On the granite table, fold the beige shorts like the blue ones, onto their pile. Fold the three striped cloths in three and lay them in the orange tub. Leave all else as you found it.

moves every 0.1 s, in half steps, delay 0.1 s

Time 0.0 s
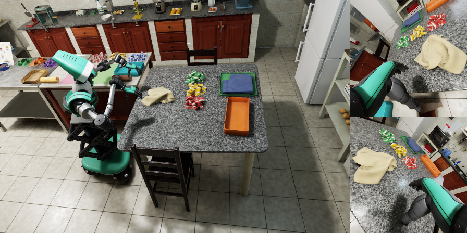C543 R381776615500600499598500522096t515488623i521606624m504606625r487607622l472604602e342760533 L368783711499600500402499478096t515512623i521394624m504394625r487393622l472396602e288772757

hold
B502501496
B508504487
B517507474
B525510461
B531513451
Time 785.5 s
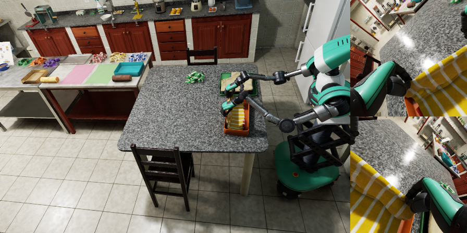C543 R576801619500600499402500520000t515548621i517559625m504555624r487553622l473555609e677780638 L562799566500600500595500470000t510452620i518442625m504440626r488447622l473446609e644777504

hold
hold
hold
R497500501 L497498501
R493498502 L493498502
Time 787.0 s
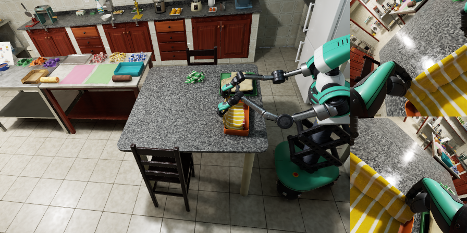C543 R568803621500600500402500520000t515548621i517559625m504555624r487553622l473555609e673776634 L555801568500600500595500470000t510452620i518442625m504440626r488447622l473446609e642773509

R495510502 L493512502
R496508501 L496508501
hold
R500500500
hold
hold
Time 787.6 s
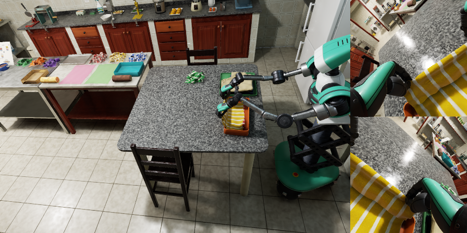C543 R567805622500600500402500520000t515548621i517559625m504555624r487553622l473555609e673775633 L553804568500600500595500470000t510452620i518442625m504440626r488447622l473446609e643773510

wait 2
R503502499 L504504501
R507504498 L506508500501502503500
R511506498501500503500 L510514497502502505500
R514508496502498505500 L515516495502500505500
R517510495502498507500 L517516493502500505500e509522474
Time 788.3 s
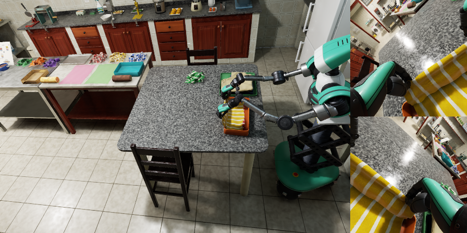C543 R569806621498600501402498520000t515548621i517559625m504555624r487553622l473555609e674777634 L555806568497600501595503469000t510452620i518442625m504440626r488447622l473446609e644775509

R520510497500500506500 L519514494502500505500
R521508495500500506500 L519514494502500507500
R521508495502500507500e525522519 L521512495504500508500
R521508495503500510500 L522510493503500510500
R524508494501500509500 L524508494504500508500
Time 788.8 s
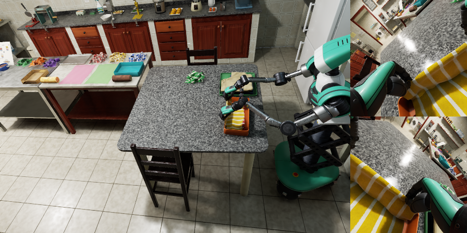C543 R573809620492600502402491520000t515548621i517559625m504555624r487553622l473555609e679783637 L559810566491600503595509469000t510452620i518442625m504440626r488447622l473446609e647781502

R524504494502500507500 L524508494502500507500
R523504495502500505500 L523506495502500505500
R524504494501500504500 L522506493501500504500
R524502494500500506500 L522504493501500504500
R520500497 L519504494501500504500
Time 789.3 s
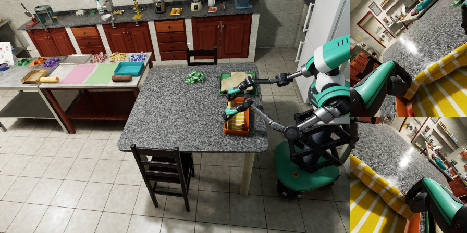C543 R578810618486599503403486520000t515548621i517559625m504555624r487553622l473555609e686789641 L564811565486599505594515470000t510452620i518442625m504440626r488447622l473446609e651787496

R514500496501500503500 L514500496
R507500498 L509500499501500503500
hold
L500500500r500501500
hold
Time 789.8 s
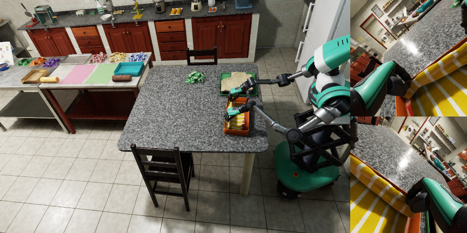C543 R581810618484599504403483520000t515547621i517559625m504555624r487553622l473555609e689791642 L568812564483598506594518470000t510452620i518442625m504440626r488447622l473446609e654789493

hold
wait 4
R504500499 L504500499
R510502497 L510502497
R517504495499500502500 L517506495
R521506495 L521508495
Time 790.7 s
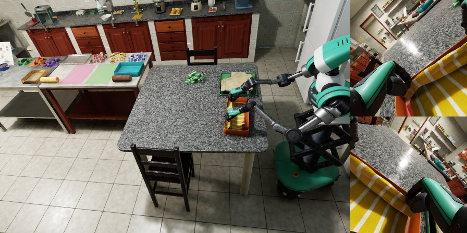C543 R583811617484599504403483520000t515547621i517559625m504555624r487553622l473555609e689791642 L569812564483598506594518470000t510452620i518442625m504440626r488448622l473446609e654790493

R523506495 L524510494
R523508495 L522508493499498497500
R521508495 L522510493
R521512495 L521510495
R521512495 L521514495
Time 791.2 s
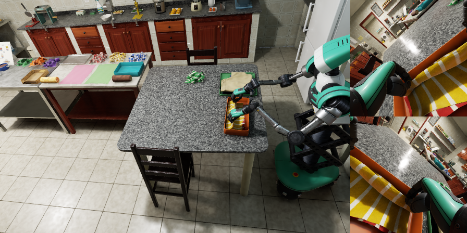C543 R588813616483598503404483520000t515547621i517559625m504555624r487553622l473555609e694794644 L574815563484599505594517470000t510452620i518442625m504440626r488448622l473446609e657792490

R522512493 L521512495
R521512495 L521512495
R521512495 L521514495
R520514497 L519514494
R519514494 L518512496
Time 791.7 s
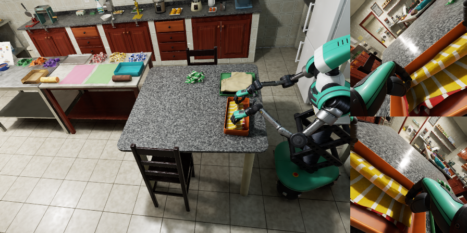C543 R594816615483598503404482520000t515547621i517559625m504555624r487553622l473555609e698797645 L580818561484599505594517470000t510452620i518442625m504440626r488448622l473446609e661795486

R519514494 L518510496e510502484
R519514494 L521512495
R520514497 L519512494
R518514496 L518512496
R514512496 L514508496
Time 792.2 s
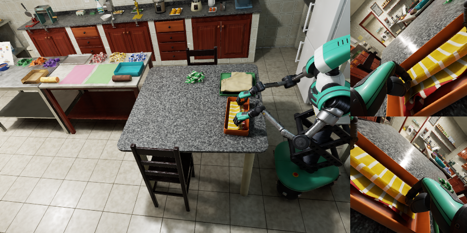C543 R599820614483598503404482520000t515547621i517559625m504555624r487553622l473555609e703799646 L585821560484599505594517470000t510452620i518442625m504440626r488448622l473446609e664796483

R510510497 L511506498
R507504498
hold
hold
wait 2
R497498501t504524487i503479491 Lt509477487i502519492r500499500
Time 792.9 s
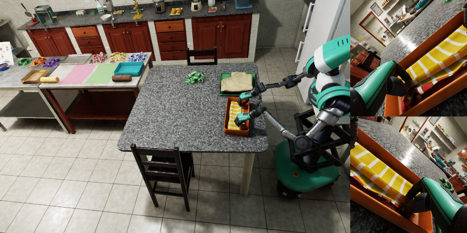C543 R600822613483598503404483520000t515547621i517559625m504555624r487553622l473555609e705800646 L586823560484599505594516470000t510452620i518442625m504440626r488448622l473446609e665797482

Rt502510495i503486495m500498499r500503500l499503500 Lt507491496i502511496m500507497r500497500l499497500
R497498501t499493502i501497499m500502501r500506500l499506500 L497498501t505507503i501501500m500502499r500494500l499494500
R498500499t497486504i497500500m499504502r500506500l500506500 Lt503514504i498496501m500501500r500493500l500493500
R498498499t498482504i498503500m500508502r500507500l500507500 L497498501t504518505i499493501m500498500r500493500l500493500
R498498499i499503500m500504501r500503500l500503500 L497500501t503514503i499496500m500498500r500497500l500497500
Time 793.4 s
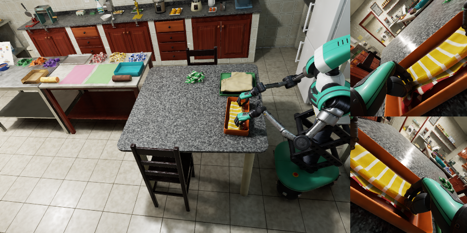C543 R600822613483598503403483520000t516542622i522558625m504557625r487558622l472560609e705800646 L586822560484599505594516470000t513457622i521443625m504441625r488442622l472440609e665797482

R497498501t500492501i499506500m500505500r500505500l500505500 Lt500508501i500495500m500495500r500495500l500495500
R497500501t500499500i500502500m500501500r500502500l500502500 L497498501t500501500i500499500m500499500r500499500l500499500
R497500501t500497500i500505500m500505500r500505500l500505500 L497498501t499503499i500495500m500495500r500495500l500495500
R497498501 L497498501l500496500
Li500497500
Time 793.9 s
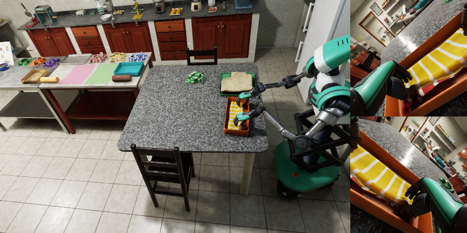C543 R599822613483598503403483520020t515529625i521564625m504564626r487565622l473567610e704800646 L585822560484599505594516470020t515471625i521436625m504436625r488436622l473434609e665796482

hold
R500494500 L500494500
R498488499499500497500 L500488500499500497500
R498478499498500495500 L498482499499500496500
R497474501499500491500e479484505 L498478499498500493500
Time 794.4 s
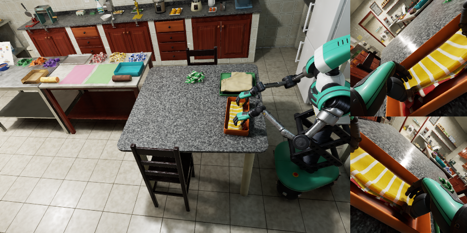C543 R599820613484599503403484520024t515527625i521566625m504567626r487566622l473569609e703799646 L585821560485599505594515470024t515473624i521434625m504434625r488434622l473431609e664796483

R496472501499500491500 L498476499498500493500
R495472502497500490500 L496472501496500492500
R493472502496498486500 L493474502496500488500
R489472502496498482500 L489474502494500481500
R483472505497500478500 L485476505493500478500
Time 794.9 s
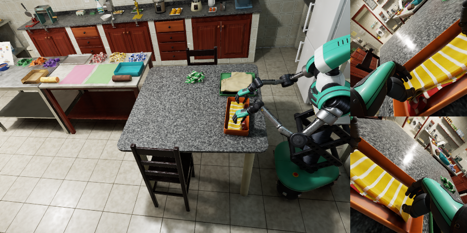C543 R598813614494600501402494519024t515527625i521566625m504567626r487566622l473569609e697795646 L584815560494600502595506470024t515473624i521434625m504434625r488434622l473431609e660793486

R481476506495500477500 L481478506493500478500
R479478505495500479500 L479478505495500479500
R479480505497500480500 L479480505494500481500
R482484504497500484500 L483484505495500485500
R487490502498500489500 L488488504495500490500
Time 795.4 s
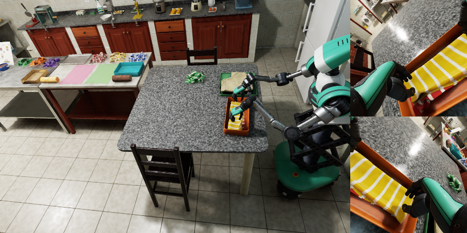C543 R593807615513599497403514519024t515527625i521566625m504567626r487566622l473569609e685788642 L580809561513599496595487470024t515473624i521434625m504434625r488434622l473431609e651786495

R493494502 L493494502
R498496499 L497496501501500498500
hold
hold
L500504500l500501500
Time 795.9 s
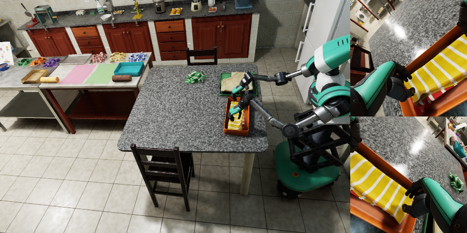C543 R592806615517598496403517519024t515527625i521566625m504567626r487566622l473569609e682785640 L578808562516599495594483470024t515473624i521434625m504434625r488434622l473431609e649783498

L500512500499498497500t501495499i500503499m500502499r500502500l500503500
L500520500498498495500t500498500i500503500m500502500l500502500
L500526500498496493500t500494499i500503499r500504500l500504500
L500528500498496493500t501484496i500508498m500504499
L500528500498496493500t500498501i500503500m500504500r500504500l500504500
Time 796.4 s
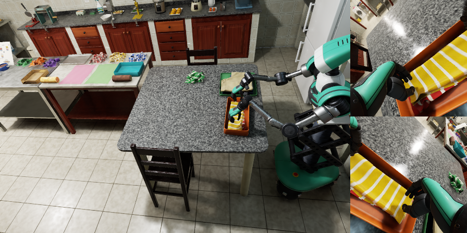C543 R592807615517599496403517519024t515527625i521566625m504567626r487566622l473569609e682785640 L578813561520598494594479473017t515468623i521437625m504436625r488436622l473435609e649784499

L502528501498496495500t500502501i500500501m500501500r500502500l500502500
L502528501498496495500t500499500i500501500m500502500r500502500l500502500
L504528499t500501501i500500501
L505526498t500496499i500502500m500501500r500502500l500502500
L510524497t501486495i500507498m500504499
